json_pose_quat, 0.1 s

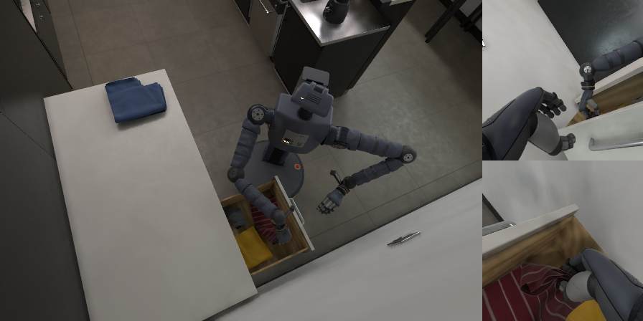R 574 72 692, -8 -11 -99, 57 81 -13, 0, tips 20 44 123, 21 59 126, 4 48 126, -12 47 121, -28 49 109. L 400 229 810, 63 -48 -61, -55 28 -78, 45, tips 15 -17 124, 21 -77 125, 4 -77 125, -13 -77 122, -27 -79 109. Base. Camera 936 -247 2252, -43 0 -90, -23 97 11
{"right": {"position": [0.574, 0.072, 0.692], "rotation": [0.019, -0.302, -0.951, 0.063], "gripper": 0.000, "thumb": [0.020, 0.044, 0.123], "index": [0.021, 0.059, 0.126], "middle": [0.004, 0.048, 0.126], "ring": [-0.012, 0.047, 0.121], "little": [-0.028, 0.049, 0.109]}, "left": {"position": [0.400, 0.229, 0.810], "rotation": [0.173, -0.441, 0.782, -0.404], "gripper": 0.045, "thumb": [0.015, -0.017, 0.124], "index": [0.021, -0.077, 0.125], "middle": [0.004, -0.077, 0.125], "ring": [-0.013, -0.077, 0.122], "little": [-0.027, -0.079, 0.109]}, "base": [0.000, 0.000, 0.000]}

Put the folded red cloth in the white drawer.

{"right": {"position": [0.581, 0.077, 0.683], "rotation": [0.022, -0.339, -0.938, 0.063], "thumb": [0.021, 0.080, 0.100], "index": [0.019, 0.035, 0.114], "middle": [0.005, 0.034, 0.118]}, "left": {"rotation": [0.173, -0.442, 0.782, -0.404], "middle": [0.004, -0.076, 0.125], "little": [-0.027, -0.078, 0.109]}}
